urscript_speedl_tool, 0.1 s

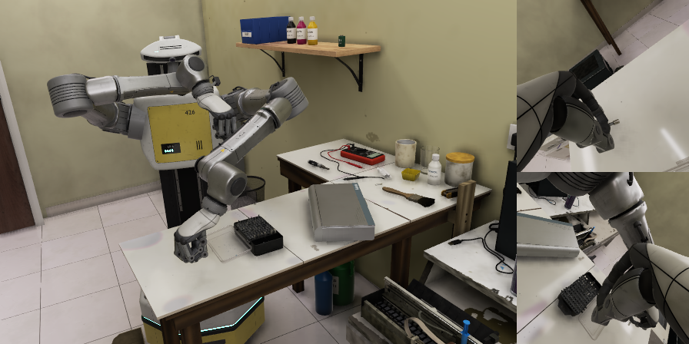R -120 372 1237, 0 100 0, 71 0 -71, 0, tips 19 45 119, 20 55 119, 7 48 69, -11 46 60. L -203 606 959, 0 100 0, 87 0 49, 0, tips 19 -45 123, 20 -57 124, 7 -48 69, -11 -45 62. Base. Camera 649, -2 36 93, 100 6 0

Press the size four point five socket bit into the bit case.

speedl(in_tool([0.000, 0.000, 0.000, 0.00, 0.00, 0.00]), a=5) # right
rq_move(255) # right
set_thumb([-0.020, -0.102, 0.031]) # right
set_index([-0.019, 0.101, 0.041]) # right
set_middle([0.000, -0.005, 0.039]) # right
set_ring([0.000, 0.000, 0.026]) # right
speedl(in_tool([0.013, 0.023, -0.105, -0.07, 0.43, -0.46]), a=5) # left
rq_move(255) # left
set_thumb([0.000, 0.000, 0.000]) # left
set_index([0.000, 0.000, 0.000]) # left
set_middle([0.000, 0.000, 0.000]) # left
set_ring([0.000, 0.000, 0.000]) # left
set_base([0.000, 0.000, 0.00])
